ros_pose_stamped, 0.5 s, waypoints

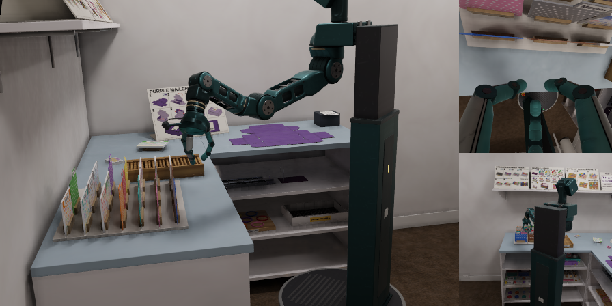R 289 572 181, 13 -12 -98, 29 -94 15, 34, tips 0 -25 152, 22 13 152, -22 13 152. Base. Camera -687 1784 603, 55 -79 -26, -83 -56 -4
pose: {position: {x: 0.2887, y: 0.5720, z: 0.1805}, orientation: {x: 0.985, y: 0.150, z: 0.054, w: 0.070}}
gripper: {position: 0.0336}
thumb: {thumb_x: 0.0000, thumb_y: -0.0250, thumb_z: 0.1524}
index: {index_x: 0.0217, index_y: 0.0126, index_z: 0.1519}
middle: {middle_x: -0.0218, middle_y: 0.0126, middle_z: 0.1523}
base: {forward: 0.0000, left: 0.0000, turn_left: 0.000}

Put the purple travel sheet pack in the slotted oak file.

pose: {position: {x: 0.2888, y: 0.5722, z: 0.1804}, orientation: {x: 0.985, y: 0.150, z: 0.054, w: 0.069}}
gripper: {position: 0.0338}
thumb: {thumb_x: 0.0000, thumb_y: -0.0248, thumb_z: 0.1523}
index: {index_x: 0.0221, index_y: 0.0126, index_z: 0.1521}
middle: {middle_x: -0.0224, middle_y: 0.0122, middle_z: 0.1524}
base: {forward: 0.0202, left: -0.0001, turn_left: -0.005}
